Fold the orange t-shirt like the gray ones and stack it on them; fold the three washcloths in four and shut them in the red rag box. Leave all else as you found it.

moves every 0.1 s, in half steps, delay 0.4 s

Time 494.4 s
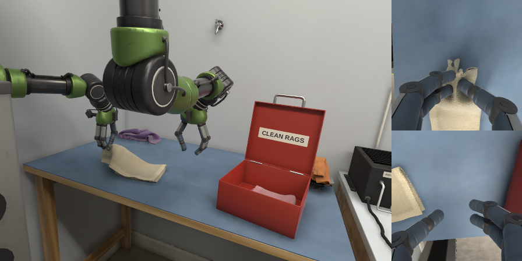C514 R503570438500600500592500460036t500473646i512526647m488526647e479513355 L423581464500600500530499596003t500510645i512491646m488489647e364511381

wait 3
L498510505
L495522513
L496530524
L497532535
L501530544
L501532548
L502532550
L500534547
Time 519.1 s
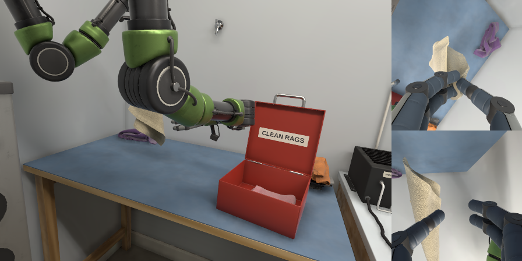C514 R491551449407531519480500402034t500474645i512525646m488525646e484512359 L452493479499596527488473595000t500508645i512496647m488497647e405507414

L496498500500498504500
L492498502500494509500
L491498504502492513500
L489498505501490515500
L487500506501490515500
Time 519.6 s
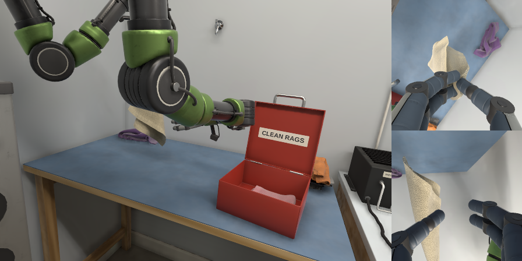C514 R491551449407531519480500402034t500474645i512525646m488525646e484512359 L452493479499596527488473595000t500508645i512496647m488497647e405507414

L486500507502488517500
L484500508502488519500
L485500510502488521500
L483500511502486523500
L483500511501486524500
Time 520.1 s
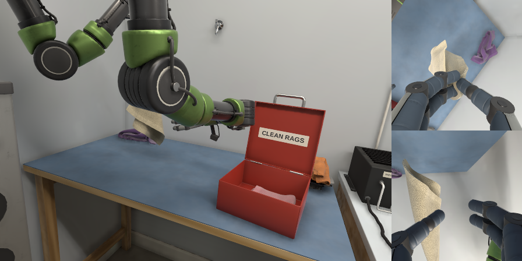C514 R491551449407531519480500402034t500474645i512525646m488525646e484512359 L451493480488596527485471595000t500508645i512496647m488497647e408506416

L481500511501484526500
L481498511501484526500
L481500511503484525500
L479500512501484526500
L479500512502484528500
